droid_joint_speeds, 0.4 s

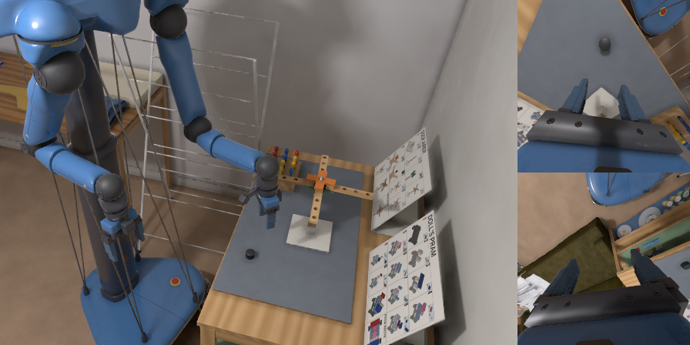R joints 8 -40 136 0 -88 0, 225 -236 973, 14 -2 -99, 14 99 0, 94. L joints -14 15 85 -3 -97 62, 525 113 951, 6 4 -100, -75 67 -2, 56. Torso joints 835. Base. Camera 927 -877 2004, -32 71 -63, 88 46 7

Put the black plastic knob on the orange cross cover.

[0.01, 0.00, 0.00, 0.00, 0.00, -0.01, 0.00, -0.19, 0.02, -0.60, 0.08, 0.48, 0.61, 0.41, 0.000, 0.000, 0.000, 0.000]
